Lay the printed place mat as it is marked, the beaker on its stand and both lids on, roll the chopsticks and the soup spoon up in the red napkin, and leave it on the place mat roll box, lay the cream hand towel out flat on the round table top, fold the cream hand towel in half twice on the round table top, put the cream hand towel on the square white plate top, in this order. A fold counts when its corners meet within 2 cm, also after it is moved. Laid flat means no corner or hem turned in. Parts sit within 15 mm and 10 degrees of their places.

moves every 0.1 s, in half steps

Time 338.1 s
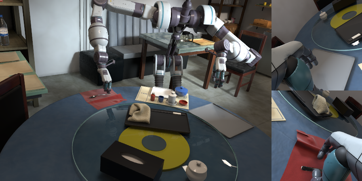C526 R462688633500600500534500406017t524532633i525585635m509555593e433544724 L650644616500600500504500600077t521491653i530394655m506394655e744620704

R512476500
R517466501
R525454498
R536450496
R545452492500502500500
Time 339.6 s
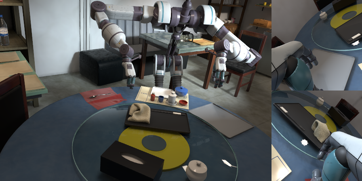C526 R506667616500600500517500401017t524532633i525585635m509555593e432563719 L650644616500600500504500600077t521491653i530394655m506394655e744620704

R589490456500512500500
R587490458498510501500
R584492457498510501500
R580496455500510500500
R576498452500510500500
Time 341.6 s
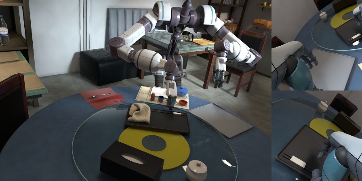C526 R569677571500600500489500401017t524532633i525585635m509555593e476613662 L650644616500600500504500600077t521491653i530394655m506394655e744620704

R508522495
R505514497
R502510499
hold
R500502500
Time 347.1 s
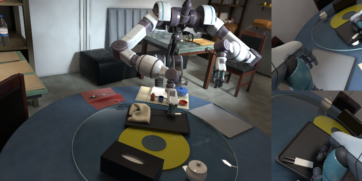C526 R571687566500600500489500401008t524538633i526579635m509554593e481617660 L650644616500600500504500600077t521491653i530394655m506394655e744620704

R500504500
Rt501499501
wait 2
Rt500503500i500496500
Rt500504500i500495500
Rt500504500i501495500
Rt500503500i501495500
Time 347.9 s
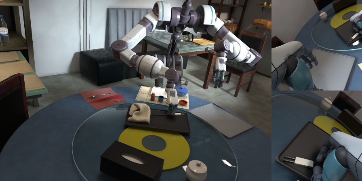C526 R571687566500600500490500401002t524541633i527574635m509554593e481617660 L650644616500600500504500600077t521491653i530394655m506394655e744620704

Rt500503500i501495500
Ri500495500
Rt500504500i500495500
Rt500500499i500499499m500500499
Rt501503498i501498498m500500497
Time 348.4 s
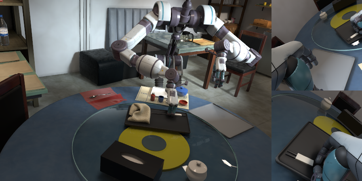C526 R571687566500600500489500401000t524542633i527570635m509554593e481617660 L650644616500600500504500600077t521491653i530394655m506394655e744620704

Ri501497498m500499496
Rt501504498i501496498m500500496
Rt500504499m500500496
Rm500500496
Rm500500496
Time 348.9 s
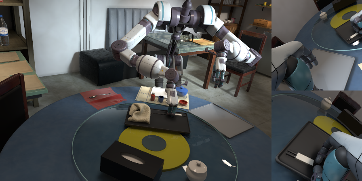C526 R571687566500600500489500401000t524543633i528570635m509554586e481617660 L650644616500600500504500600077t521491653i530394655m506394655e744620704

hold
Rm500500496
hold
Rm500500496
R500500500
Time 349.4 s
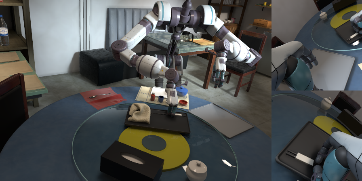C526 R571687566500600500489500401000t524543633i528570635m509554580e481617660 L650644616500600500504500600077t521491653i530394655m506394655e744620704

R500496500m500501498
R500492500
R500486500
R500484500
R500484500
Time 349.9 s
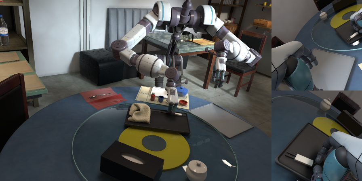C526 R571684566500600500490500401000t524543633i528570635m509555579e480617660 L650644616500600500504500600077t521491653i530394655m506394655e744620704

R500486500
R500486500
R499488498
R499492498
R500496500
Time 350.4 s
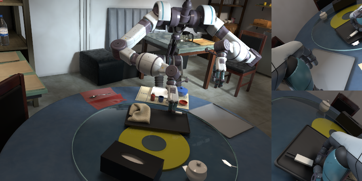C526 R571682566500600500489500401000t524543633i528570635m509555579e480616660 L650644616500600500504500600077t521491653i530394655m506394655e744620704

hold
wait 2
R498500501
R496500505
R492498510
R490498514500498500500
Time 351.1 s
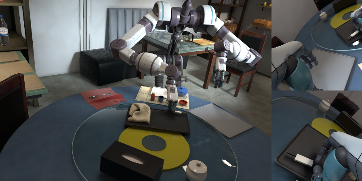C526 R570681567500600500490500401000t524543633i528570635m509555579e479616660 L650644616500600500504500600077t521491653i530394655m506394655e744620704

R486498519e482488509
R484500523
R481498526500498500500
R480498528
R478498529500496500500
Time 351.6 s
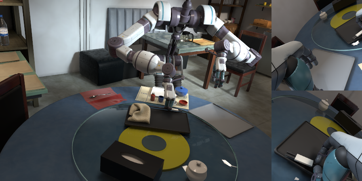C526 R566681573500600499491499400000t524543633i528570635m509555579e473613664 L650644616500600500504500600077t521491653i530394655m506394655e744620704

R476500530
R474500529503496501500
R471498526
R466498525500496500500
R461500525500496500500
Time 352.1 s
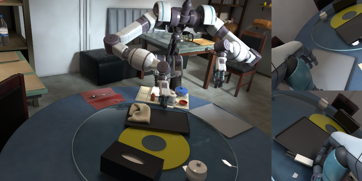C526 R558681580500600499495499400000t524543633i528570635m509555579e466610671 L650644616500600500504500600077t521491653i530394655m506394655e744620704

R456500524502494499500
R454500521502494499500e460470531
R450502518500494500500e461468532
R451500520500494500500e462468534
R451500520500494500500
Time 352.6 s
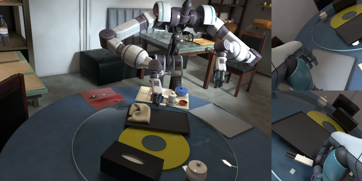C526 R546680585500600500500500400000t524543633i528570635m509555579e456603679 L650644616500600500504500600077t521491653i530394655m506394655e744620704

R448502519502494499500
R448502519502494499500
R450500518500494500500
R451502520500494500500
R451502520500494500500
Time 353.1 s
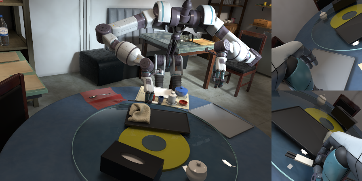C526 R534681590500600500505500400000t524543633i528570635m509555579e448596688 L650644616500600500504500600077t521491653i530394655m506394655e744620704

R448502519500492500500
R448500519500492500500
R449502521502494499500
R450502523502494499500
R450504523500492500500
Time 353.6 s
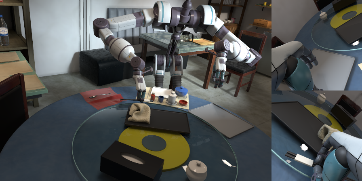C526 R521681596500600500512500401000t524543633i528570635m509555579e441588697 L650644616500600500504500600077t521491653i530394655m506394655e744620704

R452502522500490500500
R453502523500490500500
R455502522500492500500
R469502515
R487502506502498499500
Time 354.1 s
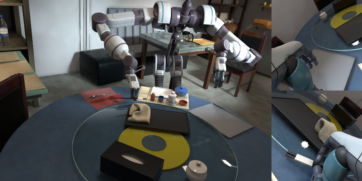C526 R511682600500600499518499402000t524543633i528570635m509555579e437580705 L650644616500600500504500600077t521491653i530394655m506394655e744620704

R500500500
hold
hold
hold
R480500510500496500500
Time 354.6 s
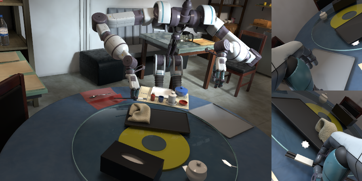C526 R511682600500600500519500402000t524543633i528570635m509555579e437580705 L650644616500600500504500600077t521491653i530394655m506394655e744620704

R462502518500492500500
R450504526500490500500
R450504526500490500500
R451504527500490500500
R451504524500490500500
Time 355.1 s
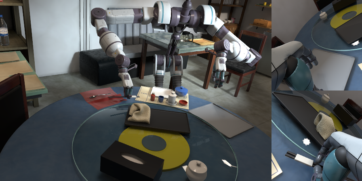C526 R499683607500600500527500404000t524543633i528570635m509555579e434572712 L650644616500600500504500600077t521491653i530394655m506394655e744620704

R453504526500490500500t501505498i500497499
R453504523500490500500
R451504524502490499500
R451504524502490499500
R451502524500492500500
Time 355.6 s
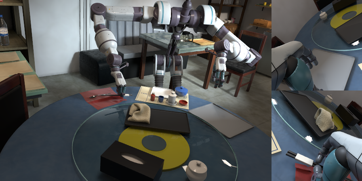C526 R487683613500600500535500406000t524543633i527570636m509555579e432565718 L650644616500600500504500600077t521491653i530394655m506394655e744620704

R455504527500492500500
R457504526502492499500
R459504525502494499500
R460502523500494500500
R461504525e498482518
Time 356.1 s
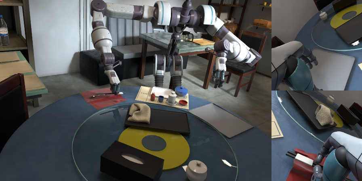C526 R476684619500600500541500409000t524543633i527570636m509555579e432558723 L650644616500600500504500600077t521491653i530394655m506394655e744620704

R463504524500496500500e497486521
R463502524e500486514
R463504524502496499500
R464506526502496499500
R465498520500496500500
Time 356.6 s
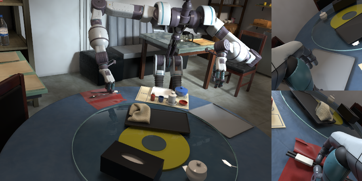C526 R467685625500600500544500410000t524543633i527570636m509555579e431554727 L650644616500600500504500600077t521491653i530394655m506394655e744621703

R463504524500496500500
R463504524500496500500
R463502524500496500500
R468504524
R473508520500496500500
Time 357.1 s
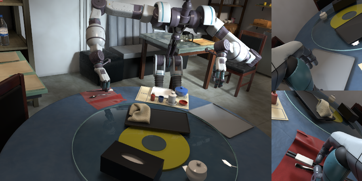C526 R458686631500600500546500411000t524543633i527570636m509555579e431554733 L650644616500600500504500600077t521491653i530394655m506394655e744621703

R477510515
R479510511
R487512509
R492512505
R497514502
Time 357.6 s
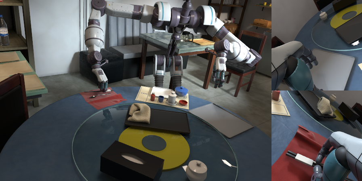C526 R454689634500600500547500412000t524543633i527570636m509555579e430556735 L650644616500600500504500600077t521491653i530394655m506394655e744621703

R497510499
R500508500
R500504500
hold
hold
R501502502502498499500
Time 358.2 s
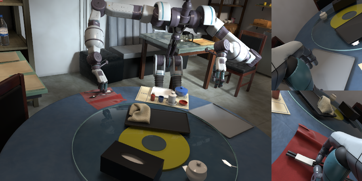C526 R454690633500600500547500412000t524543633i527570636m509555579e430557734 L650644616500600500504500600077t521491653i530394655m506394655e744621703

hold
R501504502502498496500
R501504502503496493500
R501504502505496492500
R501504502505496492500
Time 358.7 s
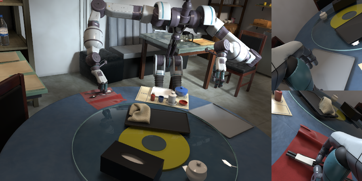C526 R454691634504600502550500413000t524543633i527570636m509555579e430559734 L650644616500600500504500600077t521491653i530394655m506394655e744621703

R501506502505498492500
R503506501
R500508500
R499508503
R500508500
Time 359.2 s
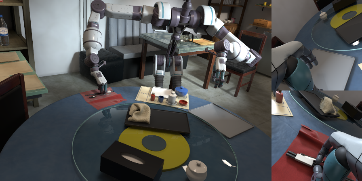C526 R455693634507600504550500414000t524543633i527570636m509555579e430560733 L650644616500600500504500600077t521491653i530394655m506394655e744621703

R500508500
hold
R500504500
hold
hold
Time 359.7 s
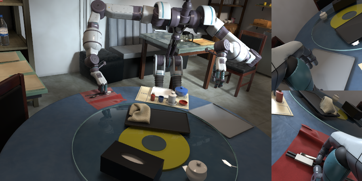C526 R455694634507600504550500414000t524543633i527570635m509555579e430561732 L650644616500600500504500600077t521491653i530394655m506394655e744621703

hold
hold
Rt500502499i500498499
Rt500500499i500499500
Rt500499500i500501500
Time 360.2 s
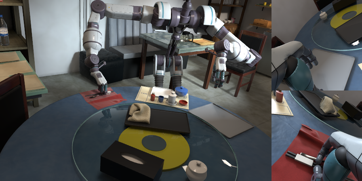C526 R455694634507600504550500414000t524542633i527570635m509555579e430561732 L650644616500600500504500600077t521491653i530394655m506394655e744621703

hold
Rt500499500i500502500
Rt500498500i499503501
Rt500495500i499507501m500500501
Ri498510501m500499506
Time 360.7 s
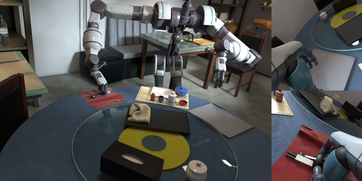C526 R455694634507600504550500414002t524541633i527571635m509555579e430561732 L650644616500600500504500600077t521491653i530394655m506394655e744621703

Rt500498500i498510501m500498509
Ri499508501m500499509
Rm500500507
Rm500501505
hold
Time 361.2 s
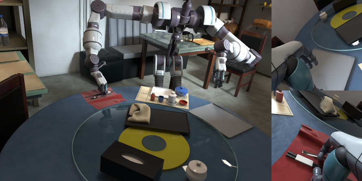C526 R455694634507600504550500414009t524538633i526582635m509554591e430561732 L650644616500600500504500600077t521491653i530394655m506394655e744621703

Ri500500501
hold
Ri500499501
Ri500499501
Ri500499501
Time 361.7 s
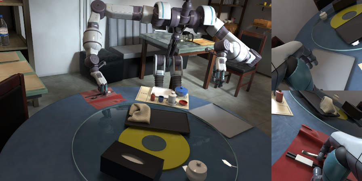C526 R455694634507600504550500414009t524538633i526581635m509554593e430561732 L650644616500600500504500600077t521491653i530394655m506394655e744621703

Ri500499501
hold
hold
hold
hold
R500500500
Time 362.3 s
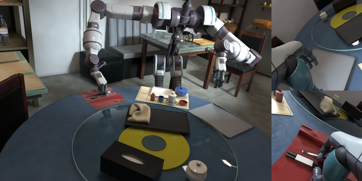C526 R455694634507600504550500414008t524538633i526579636m509554593e430561732 L650644616500600500504500600077t521491653i530394655m506394655e744621703

R500496500i499500500
R500490500
R500486500
R500484500i500500499
R497484499t500498500i500501499
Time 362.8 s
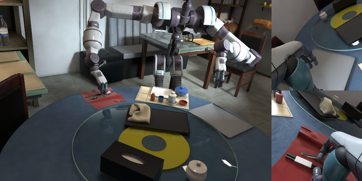C526 R455691634507600504550500414008t524538633i526579636m509554593e430559734 L650644616500600500504500600077t521491653i530394655m506394655e744621703

R494486494500498500500t500495500i499505500
R492490488498498501500t500492500i499508500
R491494482498498504500t501490500i499510500
R487498480498498504500t500490502i499509500
R483500478496496505500t500494500
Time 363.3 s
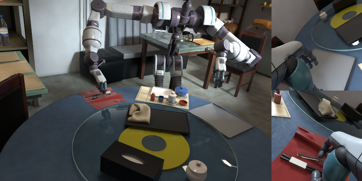C526 R453689631505600503552500414025t524527634i525590635m509554593e430559733 L650644616500600500504500600077t521491653i530394655m506394655e744621703

R483500478496496505500
R486500478497496507500
R487500480497498507500
R488502482498498504500
R487504484498498504500
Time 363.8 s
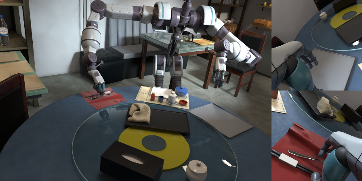C526 R449689626501600501554500416028t524524633i524593635m509554593e430561730 L650644616500600500504500600077t521491653i530394655m506394655e744621703

R490506488
R493508490
R497512495
R498512497
R499512498
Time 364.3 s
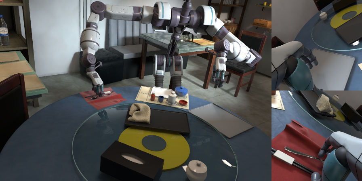C526 R447692624500600500555500416028t524524633i524593635m509554593e431563728 L650644616500600500504500600077t521491653i530394655m506394655e744621703

R500510500
R500508500
R500506500
hold
hold
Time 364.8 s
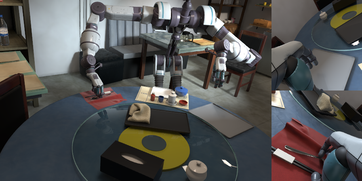C526 R447693623500600500555500416028t524524633i524593635m509554593e431564727 L650644616500600500504500600077t521491653i530394655m506394655e744621703

hold
R500502500
R499504503t500501500i500498500
R499506503i500499500
R498504504t500503500i500497499m500500497
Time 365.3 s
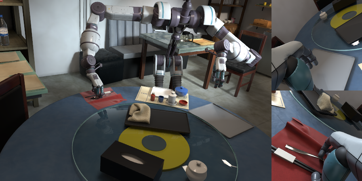C526 R447694624500600500554500416027t524525633i524592635m509554593e431564727 L650644616500600500504500600077t521491653i530394655m506394655e744621703

R497502502t500502500i500498500m500500501
R496500505t500505500i500495500m500500501
Rt501500500i500499500
R498498504t500502499i500498499m500500498
R498500504t500499500i500499500m499500500
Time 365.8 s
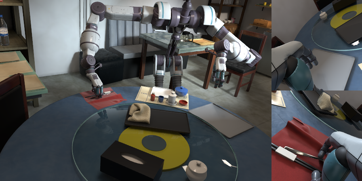C526 R446694625500600500555500416022t524528633i525588635m509554592e431564727 L650644616500600500504500600077t521491653i530394655m506394655e744621703

R496500505t500503500i501495500m500500501
Rt500504500m500500501
R498500504t500504500i501495500
R498500504t500503500i500495500
R496500505t500502500
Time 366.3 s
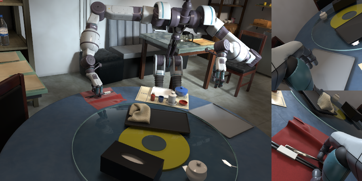C526 R446694626500600500554500416015t524532633i526582635m509554593e431563728 L650644616500600500504500600077t521491653i530394655m506394655e744621703

Rt500503500
Rt500503500
Rt500503500
Rt500500499i500498500
Rt500502499i501496499m500500497
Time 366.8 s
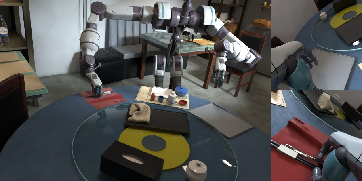C526 R445694626500600500555500416009t524536633i526579635m509554593e431563728 L650644616500600500504500600077t521491653i530394655m506394655e744621703

Rt500501500i500500501m500500501
Ri500499500m500500501
Ri500502501
Ri500501500
hold
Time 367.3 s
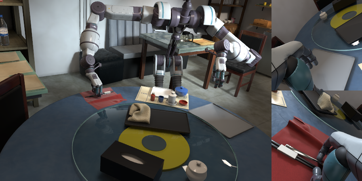C526 R445694626500600500555500416008t525537633i526578635m509554593e431563728 L650644616500600500504500600077t521491653i530394655m506394655e744621703

Rt499501501
hold
hold
hold
hold
hold
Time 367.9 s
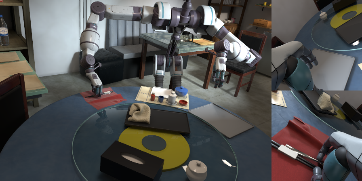C526 R445694626500600500554500416007t524538633i526579635m509554593e431563728 L650644616500600500504500600077t521491653i530394655m506394655e744621703

Rt500498500i499501500
Rt500494500i499505500
Rt500491501i499506500
Rt501492501
Rt501497500
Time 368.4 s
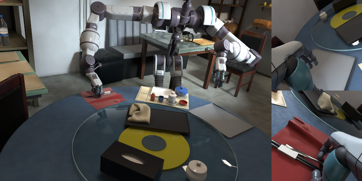C526 R445694626500600500555500416018t524530634i525584635m509554593e431563728 L650644616500600500504500600077t521491653i530394655m506394655e744621703

Rt500501499
hold
R502500499
hold
R502498496
hold
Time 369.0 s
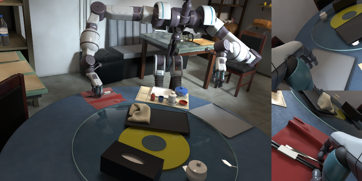C526 R445694626500600500554500416017t524532633i525585635m509554593e431563728 L650644616500600500504500600077t521491653i530394655m506394655e744621703

R501496497
R502494499
R502488499
R500482500
R500478500
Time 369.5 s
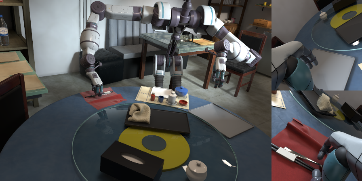C526 R446692625500600500554500416017t524532633i525585635m509554593e431562729 L650644616500600500504500600077t521491653i530394655m506394655e744621703

R500476500
R494472499
R486464500500502500500
R471454500500504500500
R461444499500504500500
